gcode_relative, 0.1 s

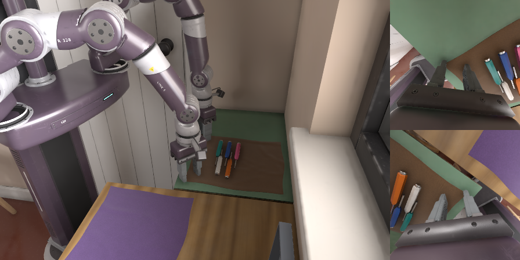R 439 69 773, -1 0 -100, -45 -89 0, 40. L 374 266 775, 0 0 -100, 89 -46 0, 41. Base. Camera 803 -486 1371, -44 71 -55, 86 50 -3

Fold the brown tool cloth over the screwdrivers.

T1 G91 G1 X0.5 Y0.8 Z-2.4 A0.1 B-0.2 C0.0 S29.6
T2 G91 G1 X1.2 Y-0.8 Z-1.6 A-0.1 B0.2 C0.0 S26.6
